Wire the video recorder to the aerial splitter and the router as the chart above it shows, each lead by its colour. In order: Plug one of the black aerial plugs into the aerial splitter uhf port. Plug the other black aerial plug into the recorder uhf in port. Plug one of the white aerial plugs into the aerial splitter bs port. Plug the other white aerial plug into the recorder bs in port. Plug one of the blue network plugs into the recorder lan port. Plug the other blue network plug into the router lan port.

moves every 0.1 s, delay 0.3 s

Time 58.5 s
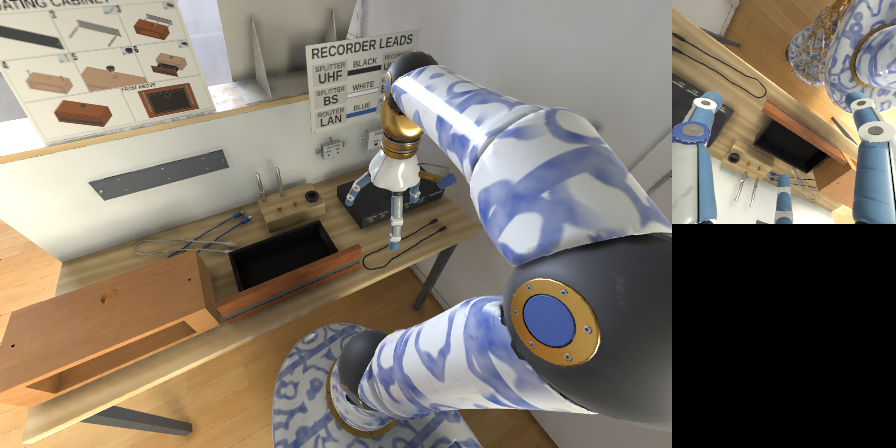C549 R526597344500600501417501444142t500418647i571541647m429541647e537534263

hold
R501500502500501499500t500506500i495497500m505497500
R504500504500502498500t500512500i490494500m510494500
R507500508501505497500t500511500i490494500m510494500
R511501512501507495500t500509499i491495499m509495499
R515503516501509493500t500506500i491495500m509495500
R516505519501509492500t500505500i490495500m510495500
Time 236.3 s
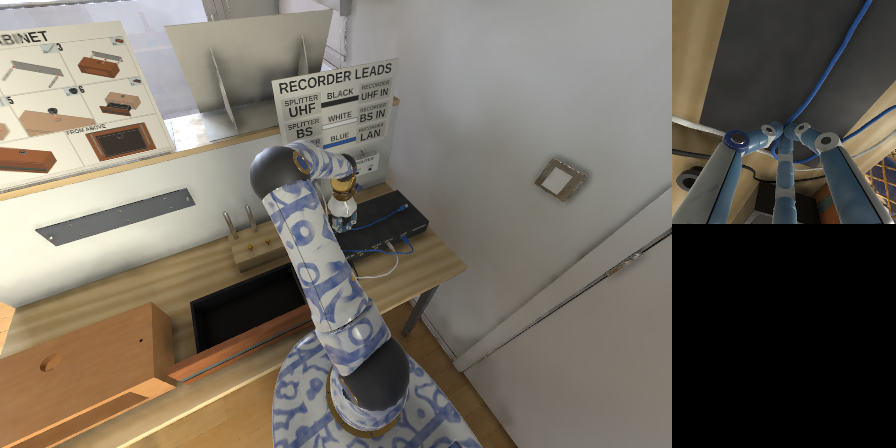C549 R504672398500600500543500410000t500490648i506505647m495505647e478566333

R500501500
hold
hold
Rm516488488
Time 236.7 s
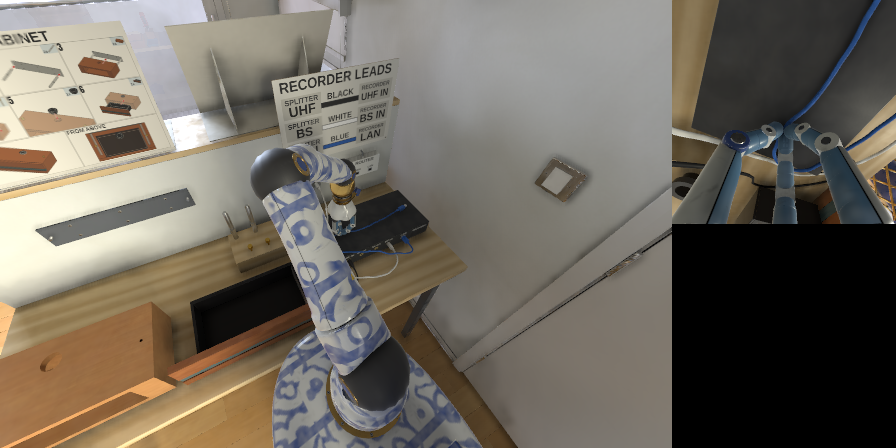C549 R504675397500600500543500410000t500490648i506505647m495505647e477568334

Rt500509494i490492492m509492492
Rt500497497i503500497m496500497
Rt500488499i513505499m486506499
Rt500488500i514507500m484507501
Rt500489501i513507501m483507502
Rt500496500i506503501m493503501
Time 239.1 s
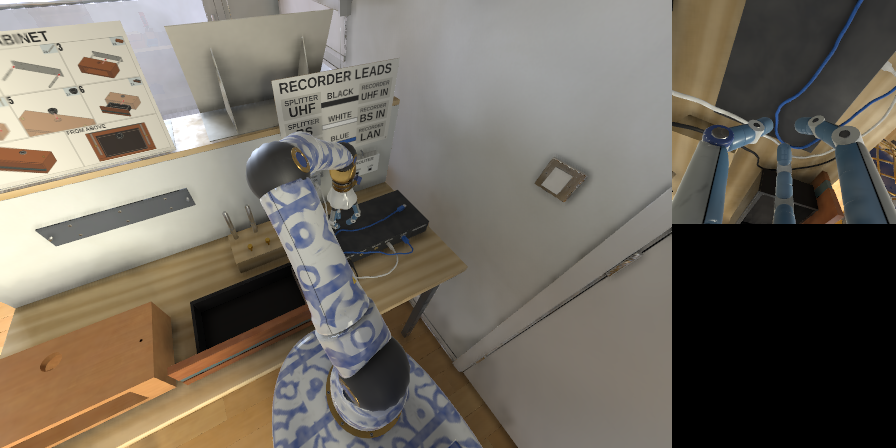C549 R504662397500600500543500410030t500477646i520512646m480512646e478562330

R503499506503505501500t500506498i493496497m507496497
R506497510505509501500t500503500i498499500m503498500
R509495513507512501500t500504498i496497498m504497498
R513494514509514502500t500499501i502501502m498501502
R516494514510515501500t500501500i498499500m502499500
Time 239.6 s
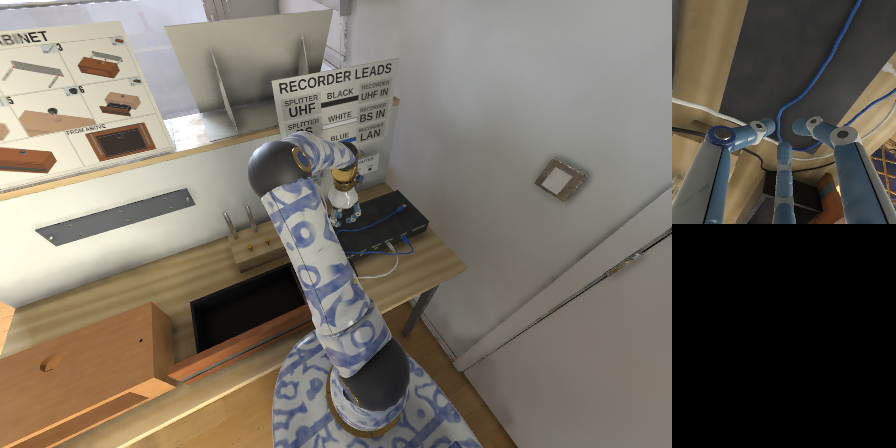C549 R505662399499600503538503407021t500481646i516509645m484510645e479562330

R518494514510515500500t500506498i493496497m507496497
R519495513510515500500t500501500i499499500m501499500
R522495512510515500500t500498501i503501501m497501501
R523495510510515499500i505503503
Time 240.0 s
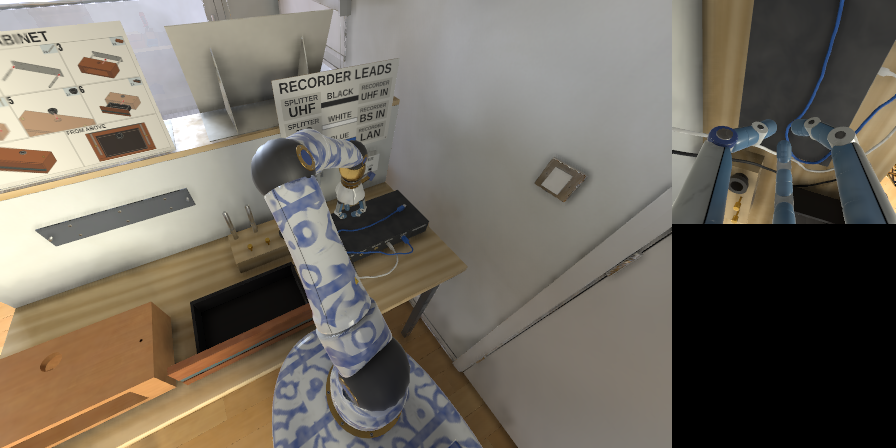C549 R511659406500599516517516403019t500482646i515509646m485509646e480561330

R523496510510515498500
R523497509510515498500m499501501
R524499508510515498500
R524500508510515498500
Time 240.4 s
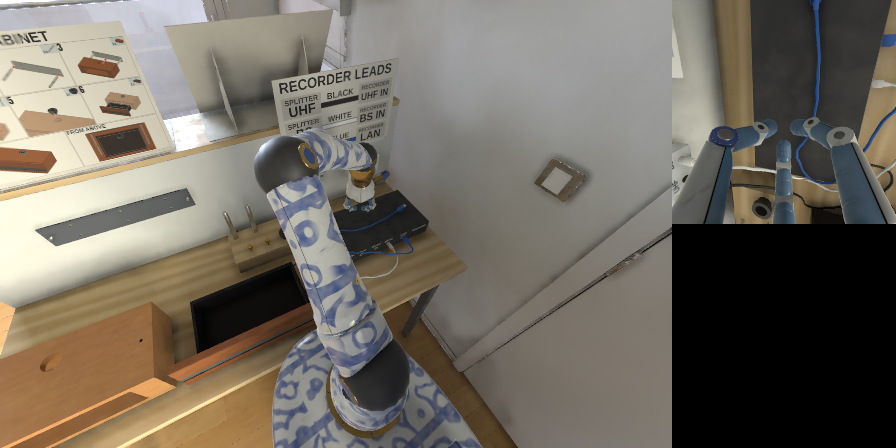C549 R520657412505595530496530405020t500482646i516509646m484509646e481560330

R523501507509515497500
R522503507509515497500
R521505506509516496500
R522506505509516496500
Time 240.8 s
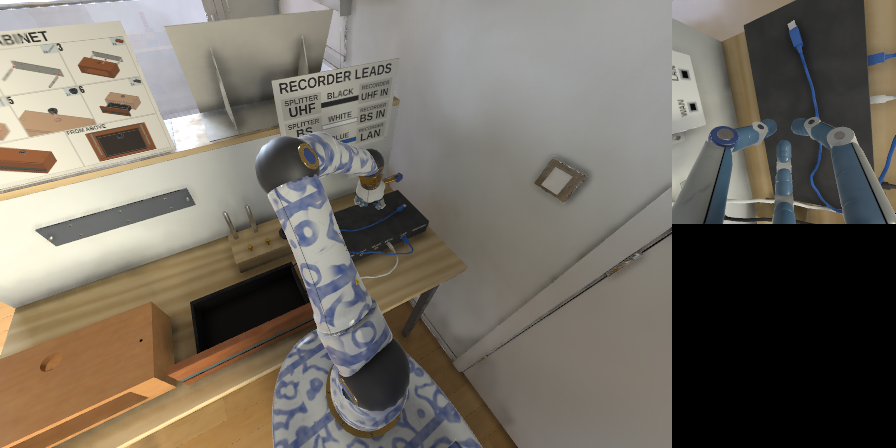C549 R531657416515590541476543413021t500482646i516509647m484509647e482561331

R520508505508515496500
R519510505508516496500
R518512505508516495500
R516514504507516495500
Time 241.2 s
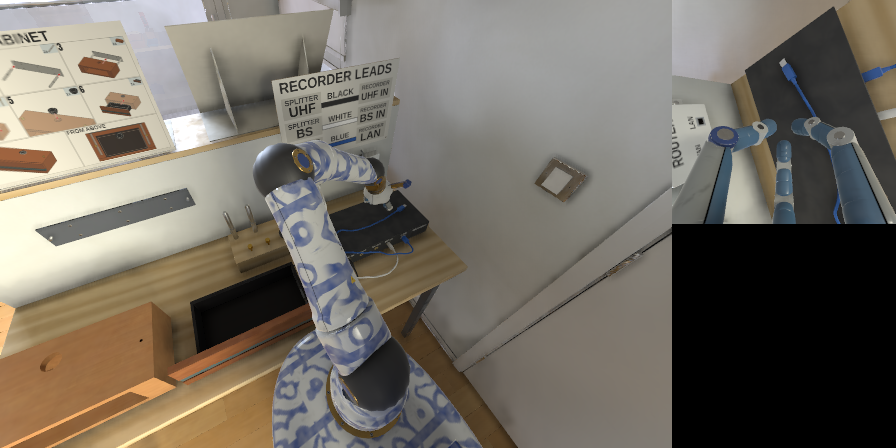C549 R541659418530583547459555427021t500482646i516509647m484509647e479565333

R515516504506515495500
R512517503506514495500
R508513502505510496500
R505508501503506497500
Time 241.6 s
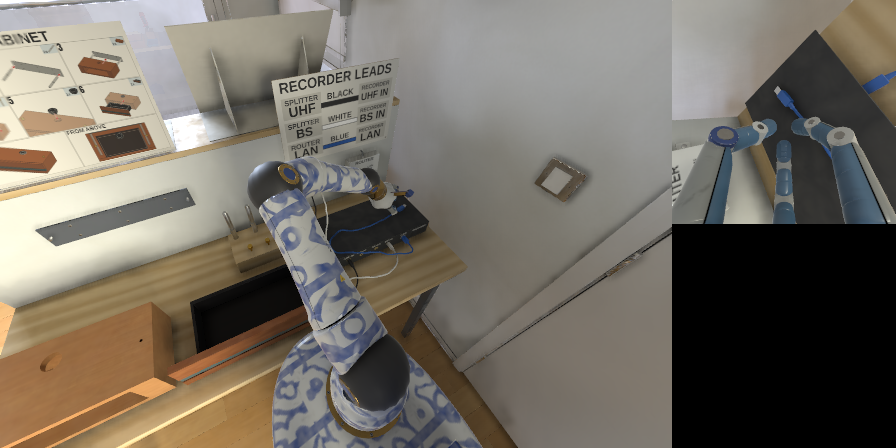C549 R550665421548575546447566447021t500482646i516509647m484509647e471581339

R503504501
R500502500500501499500
R500500499500501500500
hold
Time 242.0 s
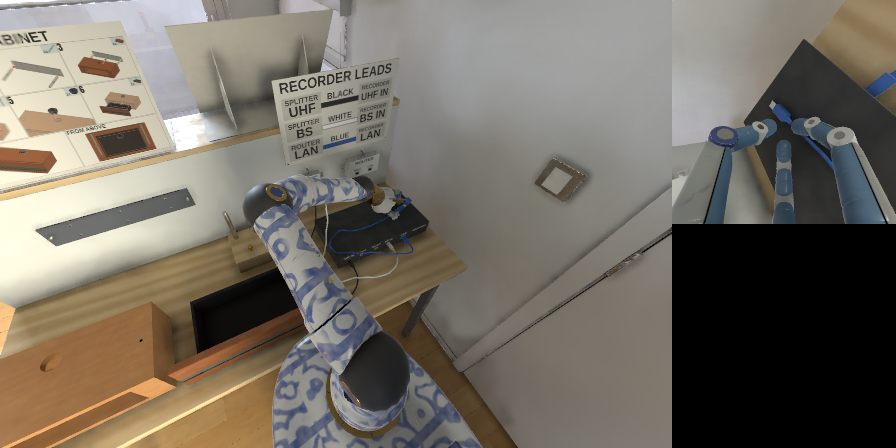C549 R552669421555571544444571456021t500482646i516509647m484509647e467591340

hold
hold
hold
R501501501
R502502502
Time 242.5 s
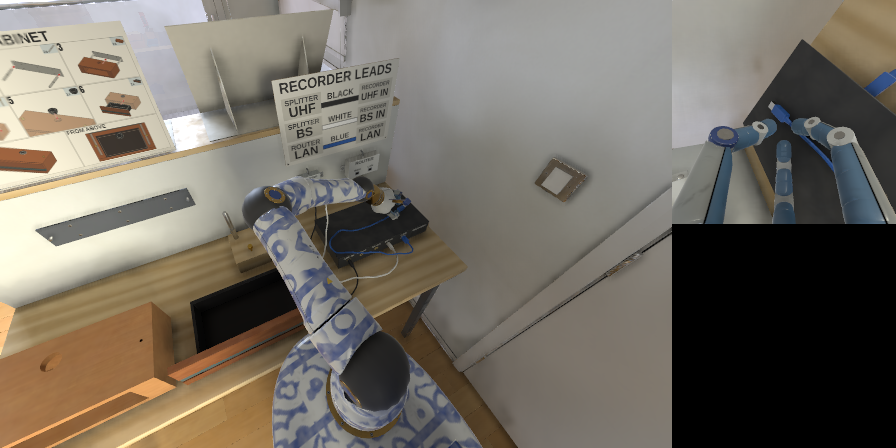C549 R552669421556571543444571457021t500482646i516509647m484509647e466593340

R504502503
R504502503
R504503503
R504503503
R504503503
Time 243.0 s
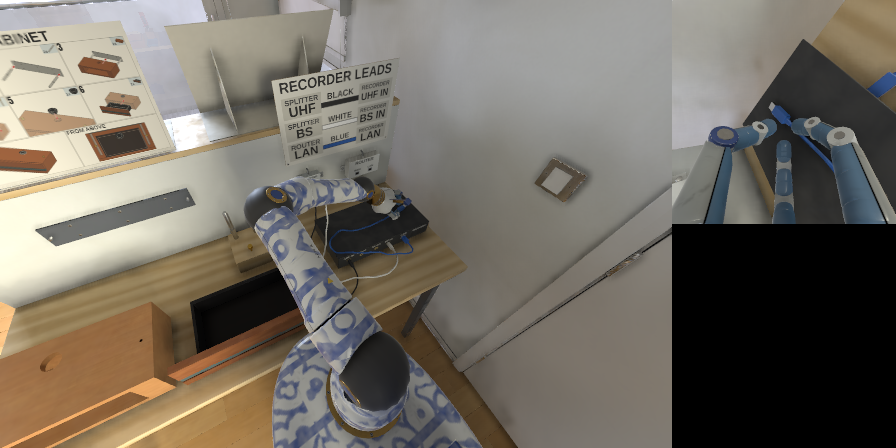C549 R553670422556571543444571457021t500482646i516509647m484509647e467593341

R504502503
R504502503
R504502503
R504503502
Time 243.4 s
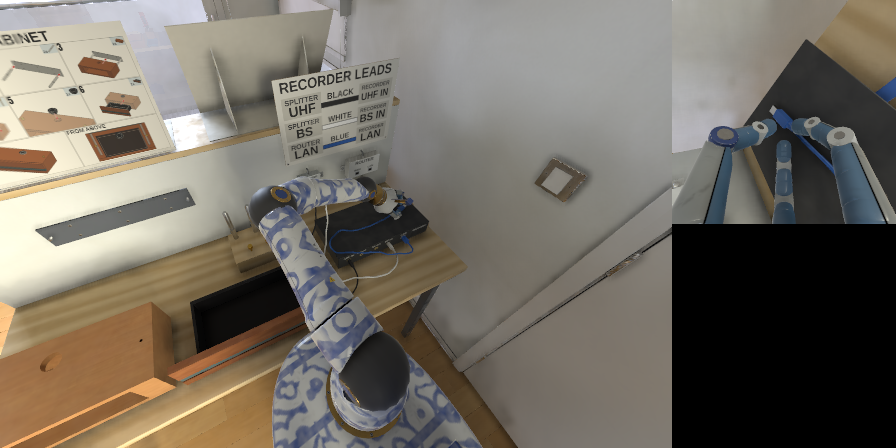C549 R555671423556571543444571457021t500482646i516509647m484509647e468595343

R503503502
R502504501
R501505500
R500505500
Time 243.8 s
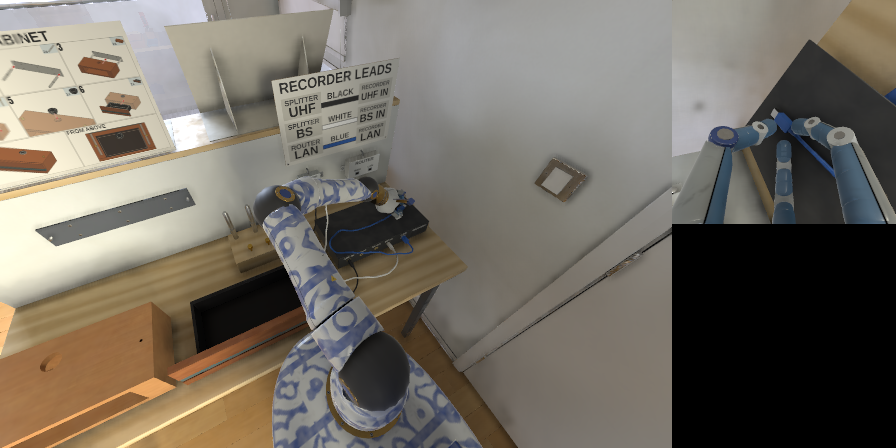C549 R557673425556571543444571457021t500482646i516509647m484509647e470595344

R500505500
R500506500
R500506500
R500499500
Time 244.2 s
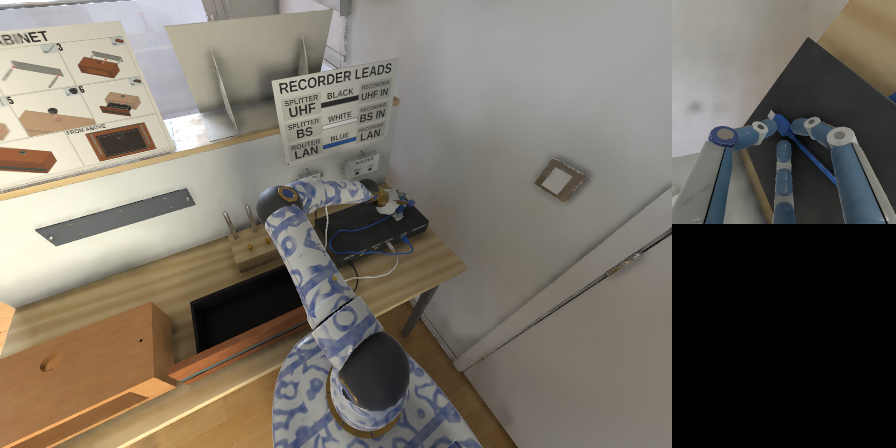C549 R557675425556571543444571457021t500482646i516509647m484509647e471597345

hold
Rm499503500
Rm500501500
hold
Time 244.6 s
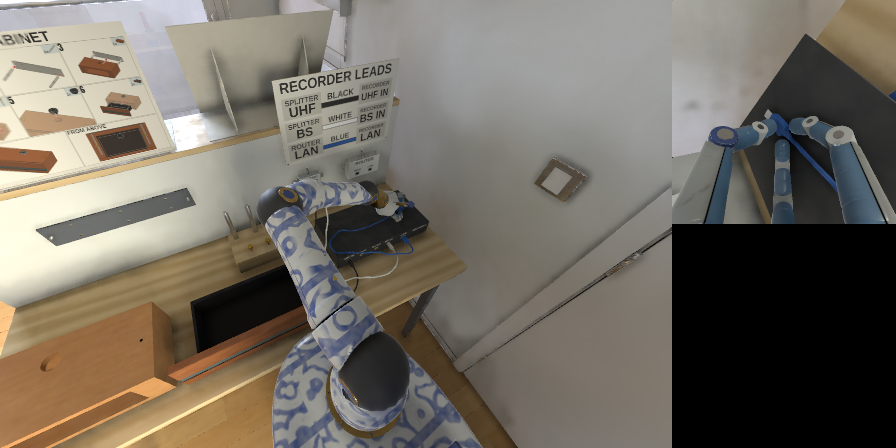C549 R557676425556571543444571457020t500482646i516508646m484508646e471597345

hold
Rt500503500i497499500m502499500
R500499500t500504500i496498500m504498500
Rt500504500i495498500
Rt500504500i495497500m504498500
Rt500504500i495497500m504497500
Rt500504500i495497500m504497500
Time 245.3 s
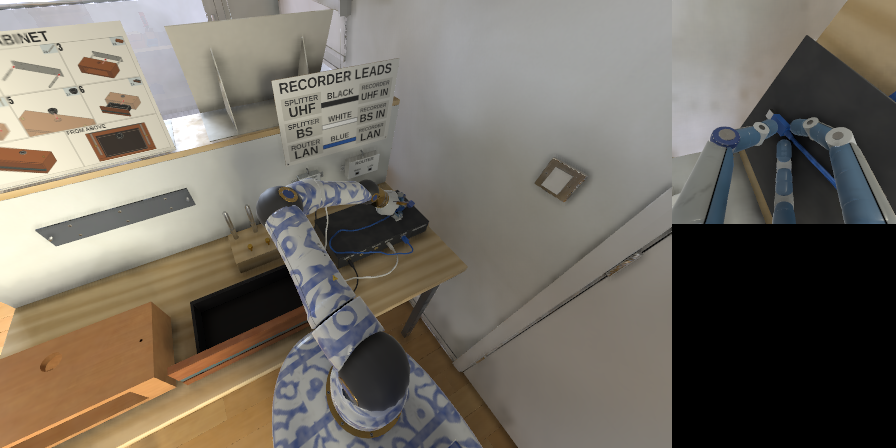C549 R557675425556571543444571457017t500484646i514508647m485509646e471597345

Rt500504500i495497500m504497500
Rt500504500i495497499m505498500
Rt500504500i499500499m501500499
Rt500505500m500501499
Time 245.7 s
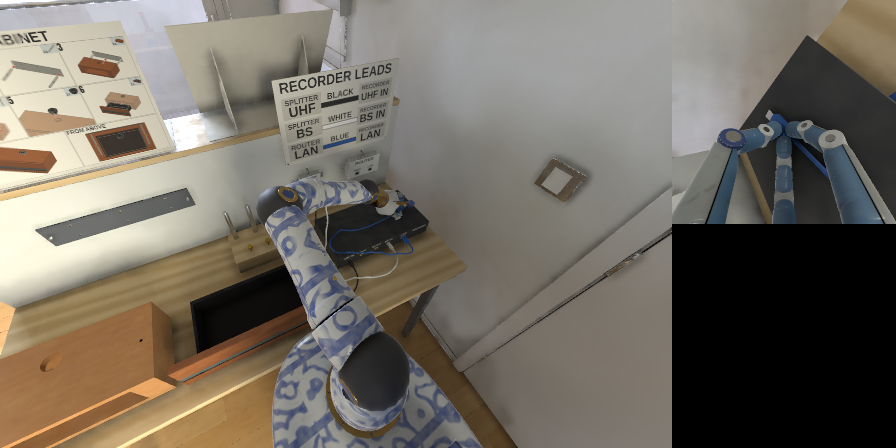C549 R557675425556571543444571457006t500489646i509505647m490506647e471597345

Rt500505500
Rt500505500
Rt500501499i498498499m501499499
Rt500506496i492494495m508495496
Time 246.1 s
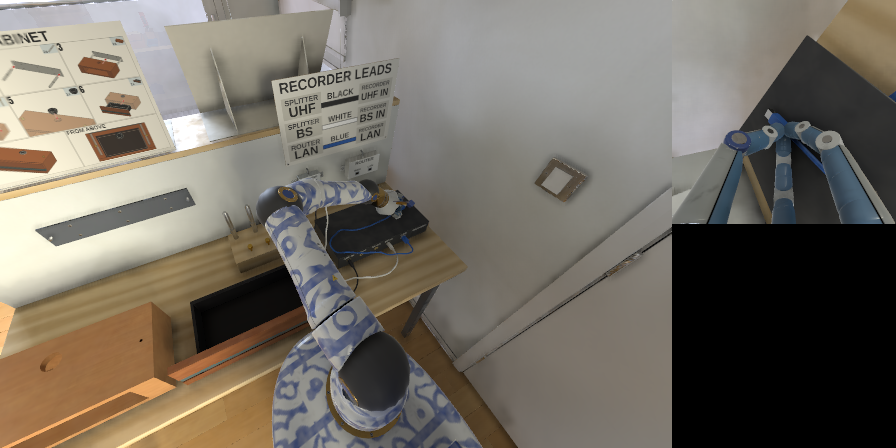C549 R557675425556571543444571457002t500493647i508505647m491505647e471597345

hold
hold
Ri492495496
Rt500507497i491494495m508495496
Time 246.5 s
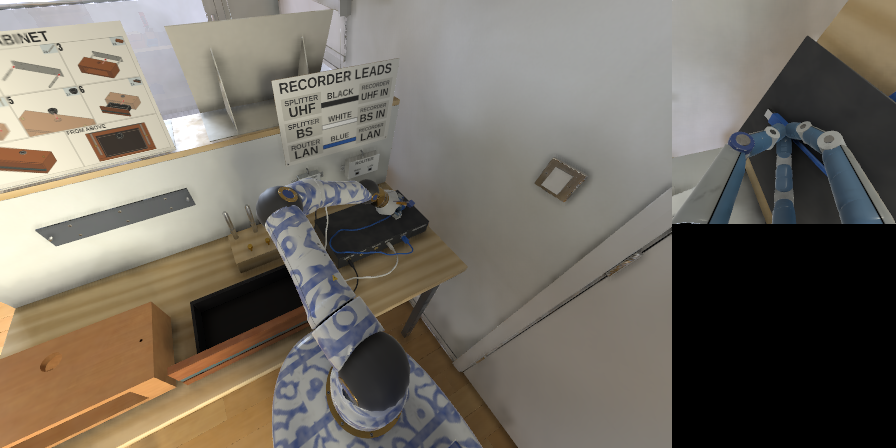C549 R557675425556571543444571457001t500495647i507505647m491505646e471597345

Rt500508496i490493494m509495495
Rt500509495i489493493m510494494
Ri488492492m511494493
Rt500510494i487492491m512493492
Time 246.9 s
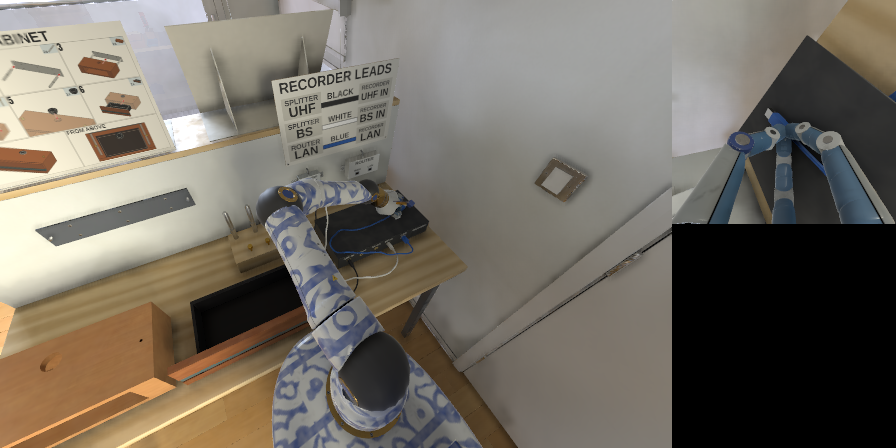C549 R557675425556571543444571457000t500495647i507505647m492504646e471597345

R500498500t500511494i486491491m513492492
R500496500t500512493i485490490m514492491
R500493500i484490489m515491490
R500489500t500513492i483489488m516491489
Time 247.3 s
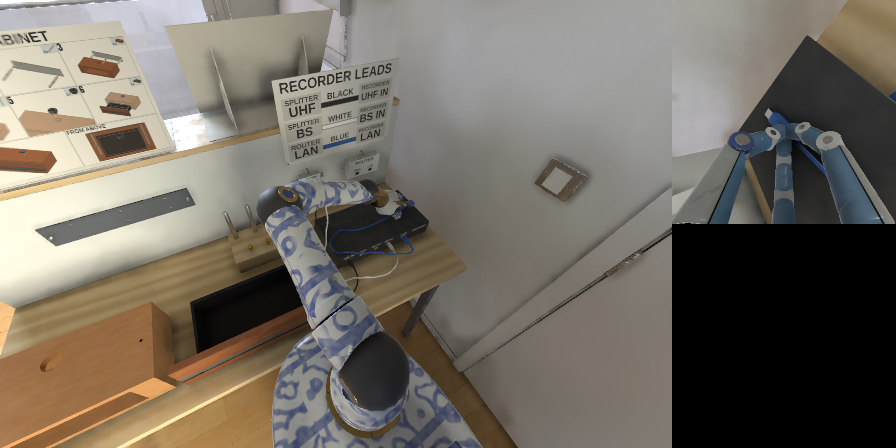C549 R557675425556571543444571457000t500495646i506505646m492504646e471597345

R500483500t500514491i482489487m517490488
R500478500t500515491m518490487
R500481500i481488487
R501487500
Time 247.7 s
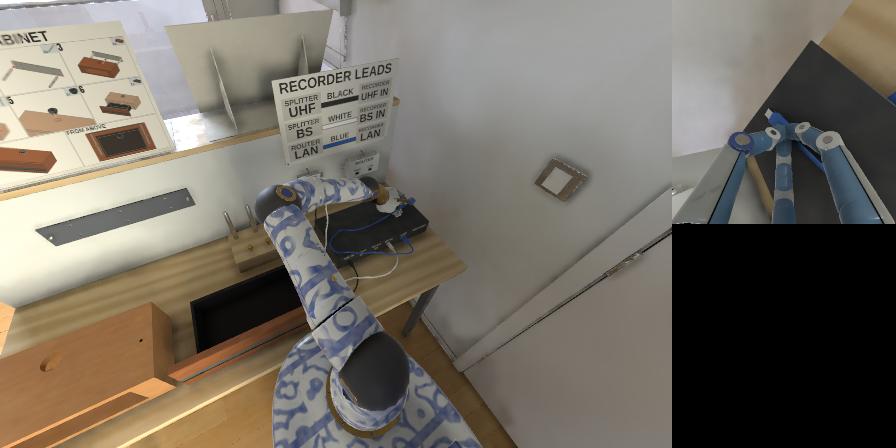C549 R557670425556571543444571457000t500496646i506505646m492504646e470594344

R501494500
hold
hold
R499499503500498500500t500517489i478486483m522488484
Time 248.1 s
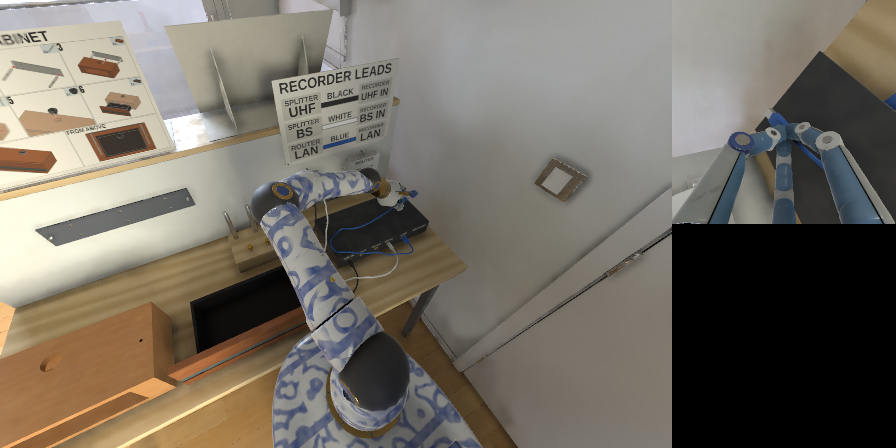C549 R557664425556571543444571457000t500496646i506505647m492504646e470592343

R497498507499495500500t500520487i475485479m525486481
R495497511498490501500i474484478m525486479
R493497516497486501500t500521486i473484477m526485479
R493494518497484501500t500522485i472483476m527485478
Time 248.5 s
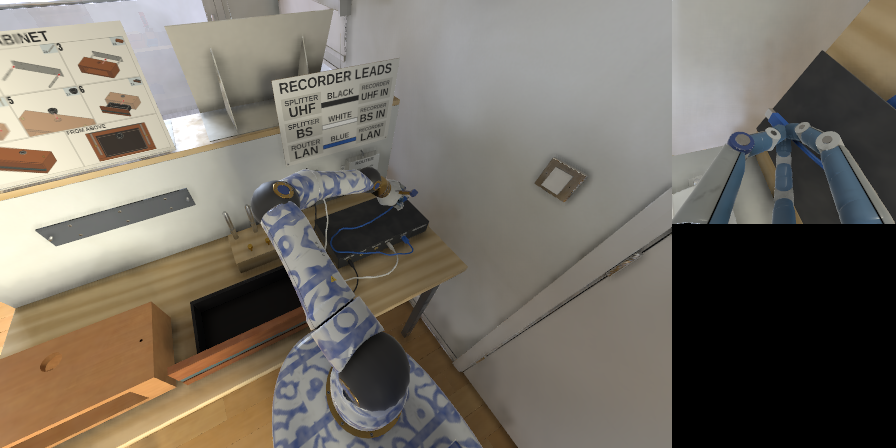C549 R557664426555571544445571455000t500496646i506505647m492504646e470591343

R492494518497483502500i472483475m528484477
R493493517497483503500t500523484i471482474m529484476
R494492516497482502500t500523483i470482473m529484475
R493491516498482502500t500524483i469482472m530483474
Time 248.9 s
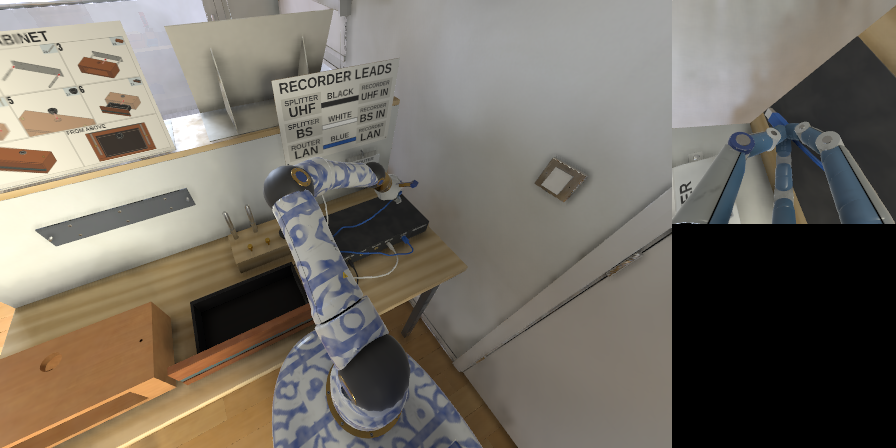C549 R554662433544574551455568442000t500497646i506504646m492504646e478583344

R493491515498482503500t500525482i469481471m531483473
R494491513499482503500t500525481i468481469m531482471
R495492512499482502500t500526480i467480468m532482470
R495492511500482502500i466480467m533482469
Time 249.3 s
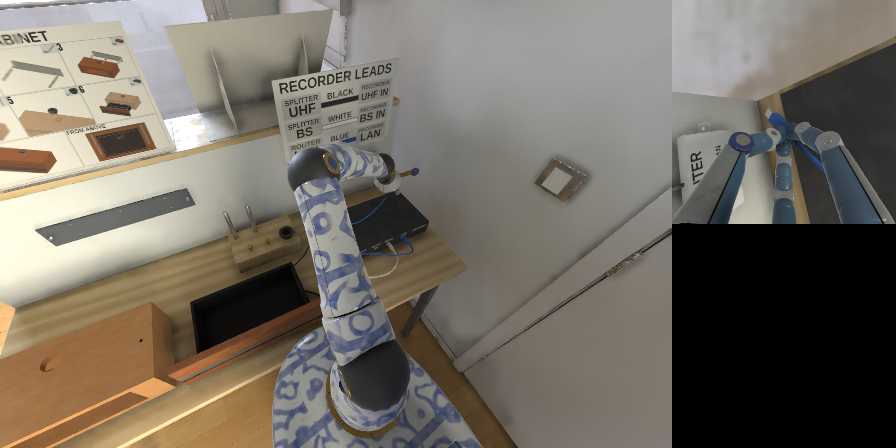C549 R550659440528577557470564429000t500497645i506504646m492504646e490574345

R495493511500482503500t500527479i466480466m533481468
R496494510501482503500i465479465m534481467
R496496508502483502500
R496497508503483501500
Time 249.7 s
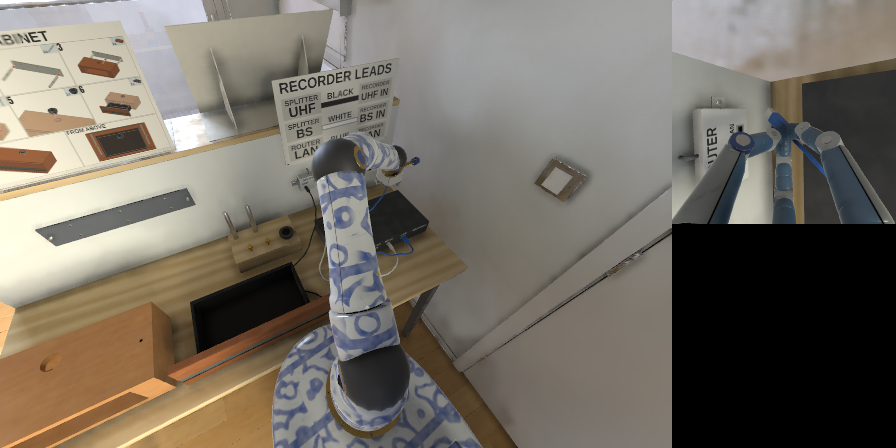C549 R547656445510578562488562423000t500497645i506504646m492504646e501570345

R496499508504482501500
R496503507504482501500
R497505506505483501500
R497508506505484500500
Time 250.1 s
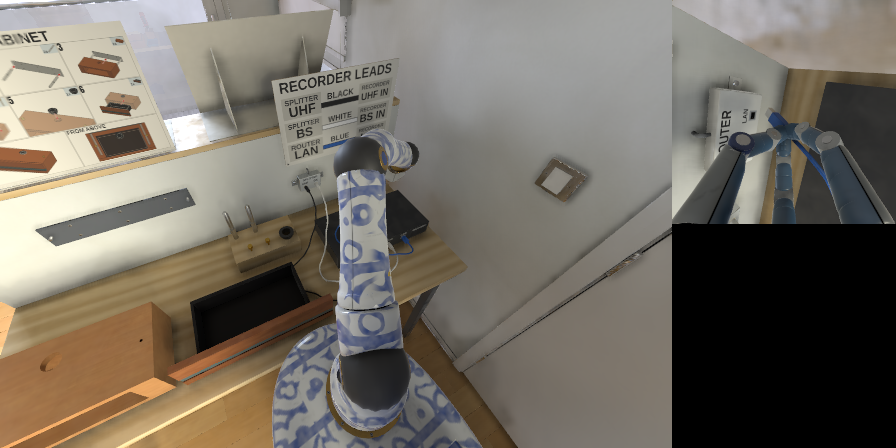C549 R545654449493576564507564424000t500497645i506504646m492504646e511570347

R497509505505485500500
R498509503503489500500
R499505502502493500500
R499503501
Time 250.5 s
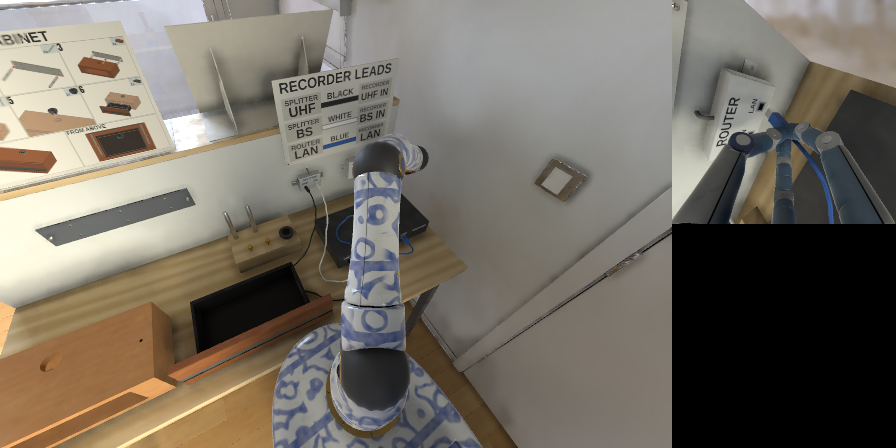C549 R543657452476572565525569432000t500497645i506504646m492504646e520573349

R500501500501499500500
hold
hold
hold
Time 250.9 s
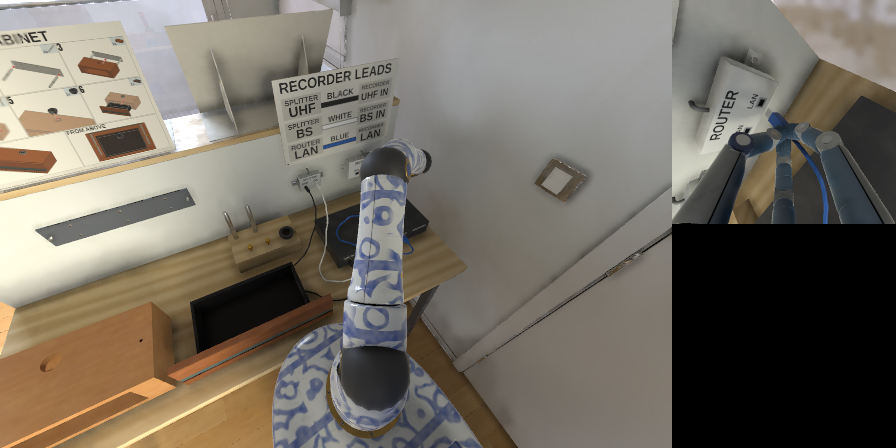C549 R542659453471571565531571437000t500497645i506504646m492504646e523577350

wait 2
R499500503499500500500
R497501507498499500500
R495501510497498501500
R495502511497498501500
R496501509
